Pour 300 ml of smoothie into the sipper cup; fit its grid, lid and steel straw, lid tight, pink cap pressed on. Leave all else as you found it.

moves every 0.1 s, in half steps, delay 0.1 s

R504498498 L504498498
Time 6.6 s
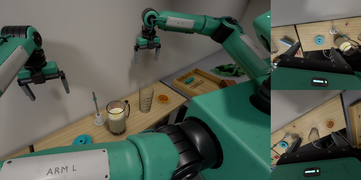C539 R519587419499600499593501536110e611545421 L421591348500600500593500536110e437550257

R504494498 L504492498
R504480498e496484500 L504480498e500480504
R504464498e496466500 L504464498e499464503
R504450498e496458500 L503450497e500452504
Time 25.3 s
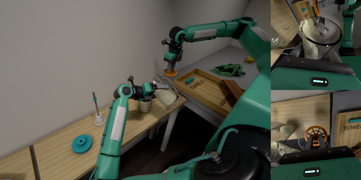C539 R557608426500600500576500565021e648548443 L540612381590525535537414466090e478637278

L506504492512500509500
hold
hold
hold
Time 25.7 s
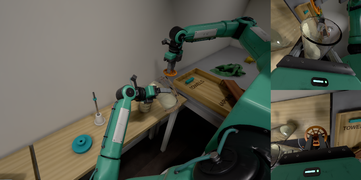C539 R557608426500600500576500565021e648548443 L541614380587531538546422458090e478637277

hold
hold
hold
hold
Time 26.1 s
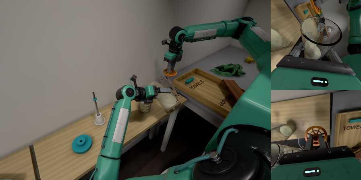C539 R557608426500600500576500565021e648548443 L541614380587531538546422458090e478637277

hold
hold
hold
hold
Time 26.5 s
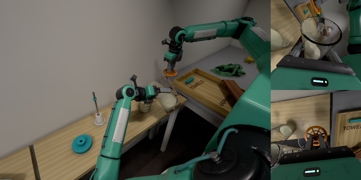C539 R557608426500600500576500565021e648548443 L541614380587531538546422458090e478637277

hold
L504500494504500502500
L507508490508500506500
L513518485515500511500
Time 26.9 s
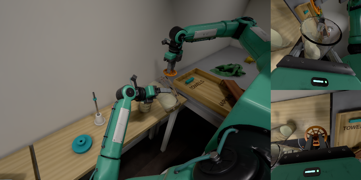C539 R557608426500600500576500565021e648548443 L542615380586532539548424457090e478638276

R500498494 L515524483519500517500
R489498489 L519520479521500521500
R477496479 L519514477523500523500
R460494466 L511508473523500521500
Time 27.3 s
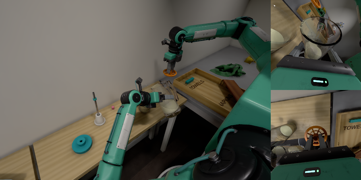C539 R556608425500600500576500565021e645548443 L546621377580540545560440447090e478639270

R444494455 L492502470521500519500
R431496447e412488497 L458496464515500513500
R425496444e408488493 L426492462508500508500
R423494440e407490489 L410494461504500500500
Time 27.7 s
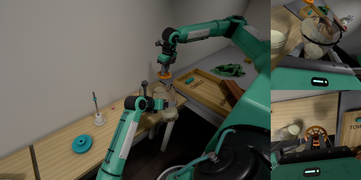C539 R543607415500600500576500565021e628545442 L540622370574545551568457440090e474635260

R425494438e405492483 L408498463500500496500
R427494442 L408504469502498500500
R433496449 L407506475508496506500
R450500461 L405512481515496513500
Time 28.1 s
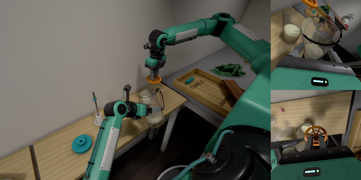C539 R528606404500600500576500565021e613544439 L523623364573546551568458440090e470631249

R468506472 L403514485519496519500
R485512485 L405516487519494523500
R496514494 L405514489521492523500
R502508498 L411514491521494521500
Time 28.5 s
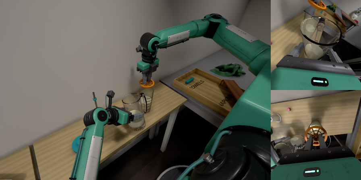C539 R519608398500600500576500565021e603545436 L501628360564549559575477438090e469626238

L419516490519496519500
L446516493513496513500
L468516496508496508500
L488514499
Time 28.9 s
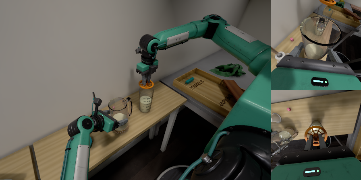C539 R518609398500600500576500565021e602546436 L483634359553550568580498440090e470624231

L498514498
L502506500
L504502500502500504520
L504500500
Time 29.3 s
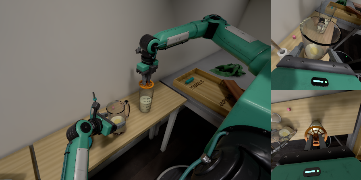C539 R519609398500600500576500565021e603546436 L481637359552550569580499440090e471625230

L502500500500500500500
hold
hold
hold
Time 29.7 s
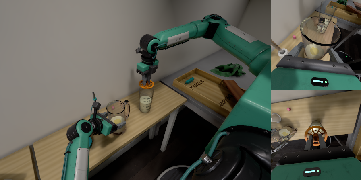C539 R519609398500600500576500565021e602546436 L481637359552550569580500440104e471625231

hold
hold
hold
hold
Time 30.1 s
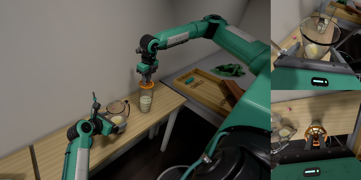C539 R519609398500600500576500565021e602546436 L481638359552550569580500440110e471625231

hold
R504498502
hold
R504498502
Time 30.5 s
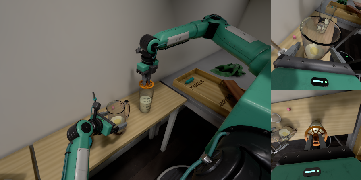C539 R519609398500600500576500565021e603546436 L481638359552550569580500440110e471625231

hold
hold
hold
hold
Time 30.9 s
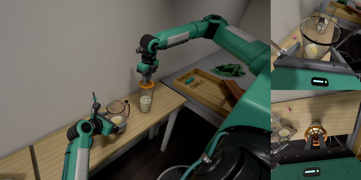C539 R519609398500600500576500565021e603546436 L481638359552550569580500440110e471625231

hold
R504510496 L493498486
R506520492 L482496471
R508522492 L470494454
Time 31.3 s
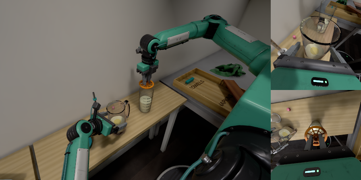C539 R519611398500600500576500565021e602547437 L480638357552550569580500440110e471624228

R506518494 L459492444
R504514496 L457494442498500502500
R504512498 L459496450492498504500
R504512500 L462500468484494507500
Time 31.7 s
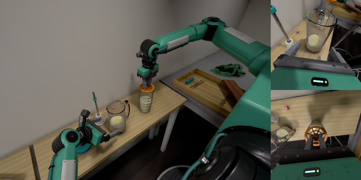C539 R519615396500600500576500565021e602549437 L471637345551552569580500440110e471617218

R504512502 L467504484477492511500
R502512502 L470506492471490514500
R502512500 L468506494469488516500
L468508494469488516500
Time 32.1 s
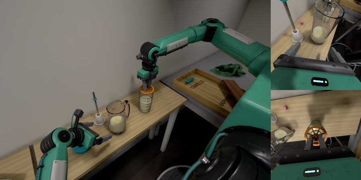C539 R520618397500600500576500565021e602550437 L463638341542568561584496446110e466610220

L470508494471488516460
L468506492471488514500
L468506492471488514500
L470506492471490516500
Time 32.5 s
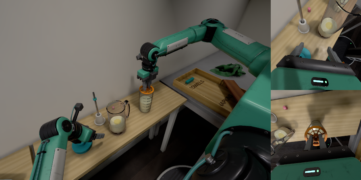C539 R520618396500600500576500565021e602550437 L455640340529584547589494455070e461607225

L470504492469490516500
L470504492469488516500
L470504492471488516500
L469504490471488514500
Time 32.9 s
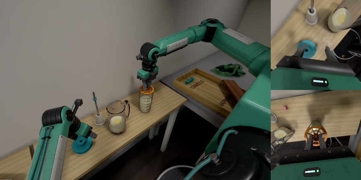C539 R520618396500600500576500565021e602550437 L448642338515595528593496464070e457606234

L467502490471488514500
L472502491473490513500
L476500493475492513500
L484500495482494509500
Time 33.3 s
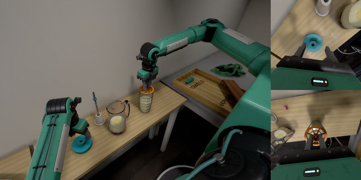C539 R520618396500600500576500565021e602550437 L441643336504600508596498472070e455605242

L490498497488496507500
hold
hold
hold
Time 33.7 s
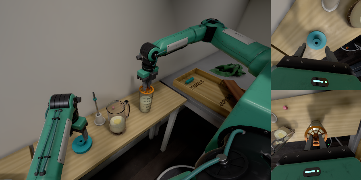C539 R520618396500600500576500565021e602550437 L439643335500600500597500475070e454605245

hold
L502498500
hold
hold
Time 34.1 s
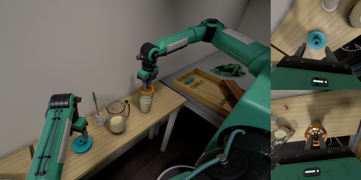C539 R520618396500600500576500565021e602550437 L439643335500600500597500475070e454605245

hold
hold
hold
R504504500500500500511
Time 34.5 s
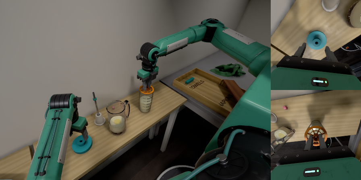C539 R520618396500600500576500565021e602550437 L439643335500600500597500475070e454605245

Re496500498
hold
L504498500
hold
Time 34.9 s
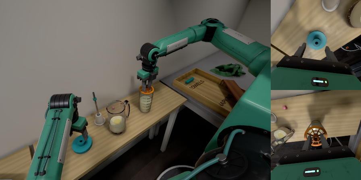C539 R520618396500600500576500565031e602550437 L439643335500600500597500475070e454605245

hold
R502492500 L502506500500500500484
R502478500 L504518500
R504464500500498502500 L506532500
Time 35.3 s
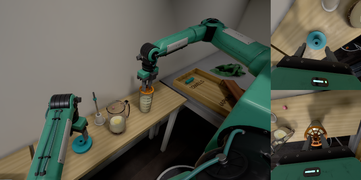C539 R520617397500600500576500565032e602549437 L439645336500600500597500475054e454606244

R508458500500496506500 L508540500
R516468501503490512500 L506538500
R524488505505484518500 L504530500
R528502505505480524540 L504520500
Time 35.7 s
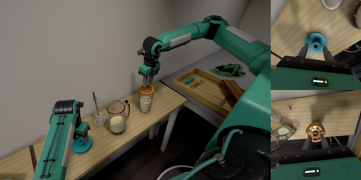C539 R521611397495600501573503568032e606546438 L440652335500600500597500475054e456608244

R530506504505478526540 L502508500
R530506504507478526540e565512517 L502500500500500500473
R530506502507478528540e569514514 L502500500
R528506503505478528525e571520512
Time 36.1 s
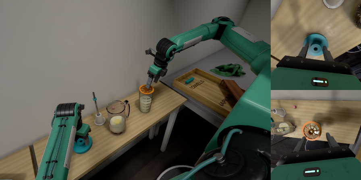C539 R528612398474596504558512581090e623549442 L440655336500600500597500475037e456609244

R526510503505478526500
R520514503507478526500
R518516503507478526500
R514516503505478526500
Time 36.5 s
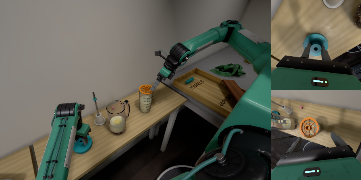C539 R532615399454589503540518590105e638555444 L440655336500600500597500475037e456609244

R512520505505478528500
R510524505505478528500
R506526504507478526500
R504526504507478526500
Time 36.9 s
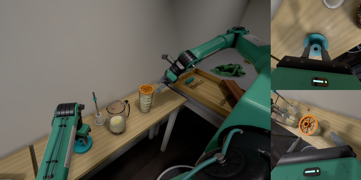C539 R535620400437578498521520596105e651564443 L440655336500600500597500475037e456609244

R502528504505478528500
R502528504505478528500
R504530504507478526500
R504530504507478526500
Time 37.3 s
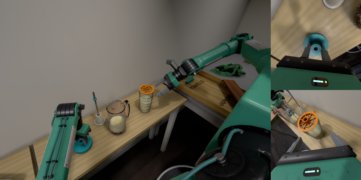C539 R535626401424564489500516599105e661572441 L440655336500600500597500475037e456609244

R504528504505478528500
R504528504505478528500
R504528502507478528500
R504526502507480526500
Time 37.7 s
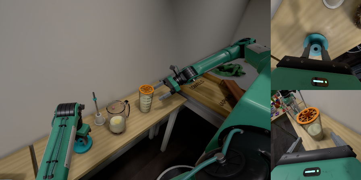C539 R535632402416550480483510598105e665575440 L440655336500600500597500475037e456609244

R506524502505482522500
R506520502503484518500
R502512500503488514500
R502506498502494508500
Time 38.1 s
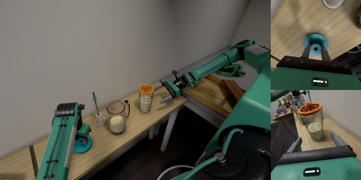C539 R536638403412536469467501595105e665578439 L440655336500600500597500475037e456609244

R502502498
hold
hold
hold
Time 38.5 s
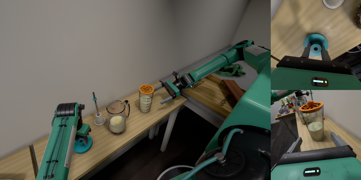C539 R536639403412534468466500594105e665578439 L440655336500600500597500475037e456609244

hold
hold
R498500498
hold
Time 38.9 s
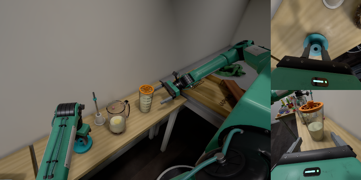C539 R536639403412534468466500594105e665578439 L440655336500600500597500475037e456609244

R500498498
hold
hold
hold
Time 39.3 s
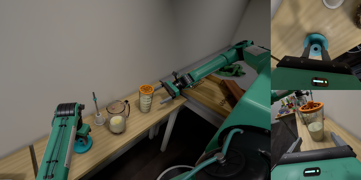C539 R536639403412534468466500594105e665578439 L440655336500600500597500475037e456609244

hold
hold
R490504495 L502482498500498500500
R478510491 L504462498
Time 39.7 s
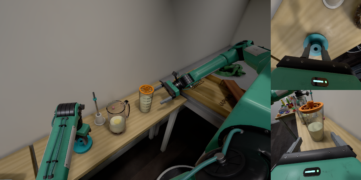C539 R536639403412534468466500594105e664579439 L440655336500600500597500475037e456608244

R467512488 L508436498500492500500
R459510484 L516414495500484500500e484472505
R457506482 L522400493500478500500e476448501
R457504482 L526394493500474500500e472430497
